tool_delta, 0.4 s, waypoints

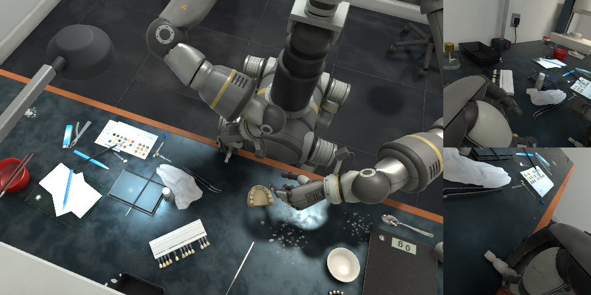R 46 823 431, 4 100 -1, -97 4 24, 9, tips 13 29 104, 20 50 105, 5 51 105, -8 34 54, -18 33 49. L 157 710 289, -51 61 60, 77 0 64, 18, tips 13 -18 105, 13 -61 106, 5 -37 63, -8 -34 56, -18 -33 51. Camera 836, 2 88 47, 100 -3 0

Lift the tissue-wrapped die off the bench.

R500500498500500500491t501517493i499491497m500492496r500500497l501500497 L500500500500500500499t500500500i500500500m500500500r500500500l500499500
